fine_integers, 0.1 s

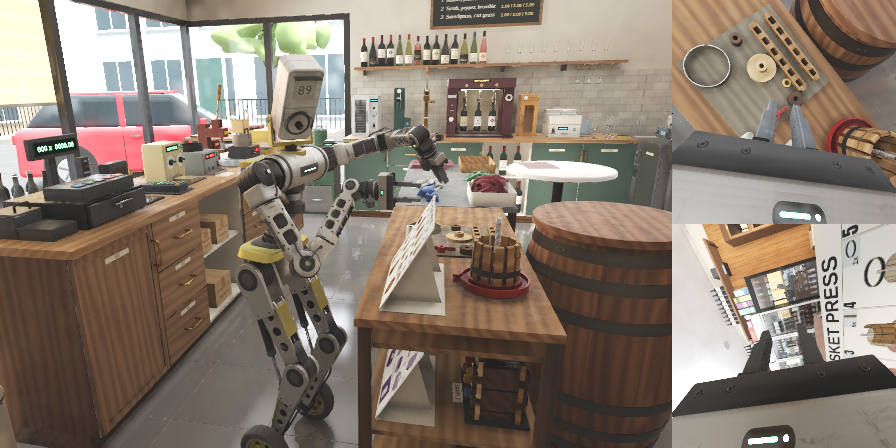R 489 10 327, 98 18 1, 1 2 -100, 35. L 473 377 300, 33 46 -83, 81 -58 1, 20. Base. Camera 912 -1364 645, -44 85 -28, 89 45 -2
48862,1031,32704,-12722,10761,-10657,3542,47311,37740,30033,-24648,-12711,-7666,1970,0,0,0

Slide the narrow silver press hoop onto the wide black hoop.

48845,1041,32710,-12718,10767,-10664,3542,43341,41885,27113,-23358,-14291,-7284,1971,-2,0,3
